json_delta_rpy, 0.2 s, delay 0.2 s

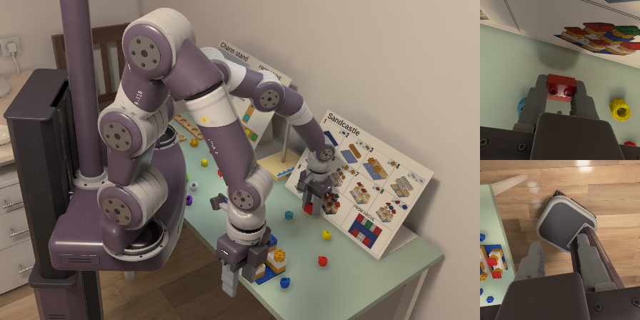R 268 -282 321, -1 0 -100, -72 -69 1, 42. L 537 284 46, 1 0 -100, 64 -77 1, 31. Base. Camera 189 -956 1057, 7 83 -56, 100 -4 7

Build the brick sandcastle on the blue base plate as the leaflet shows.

{"left": {"position": {"x": 0.3, "y": -0.1, "z": 2.2}, "grip": 0.00}}
